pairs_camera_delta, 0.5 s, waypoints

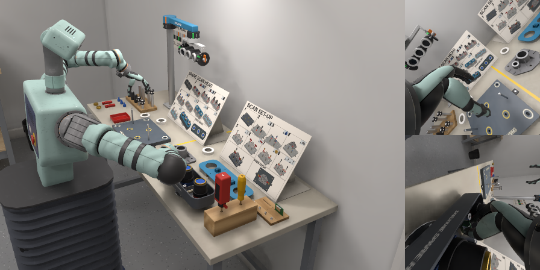R -102 154 1614, 49 61 62, -49 -40 78, 3, tips 12 30 104, 13 53 106, 5 38 53. L -309 -201 1847, -1 89 45, -91 18 -38, 71, tips 13 3 105, 18 -81 106, 3 -82 105. Base. Camera 1746, 1 -89 -46

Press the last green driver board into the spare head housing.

R: position x=-22 y=-64 z=-49 rotation rx=-2.5 ry=+10.5 rz=+11.9 grip=+5 thumb thumb_x=+1 thumb_y=-5 thumb_z=+1 index index_x=+0 index_y=+0 index_z=+0 middle middle_x=+0 middle_y=+0 middle_z=+5 | L: position x=-1 y=+0 z=-1 thumb thumb_x=+0 thumb_y=+1 thumb_z=+0 index index_x=+0 index_y=+0 index_z=+0 middle middle_x=+0 middle_y=+0 middle_z=+0 | base forward=+0 left=+0 turn_left=+0.0
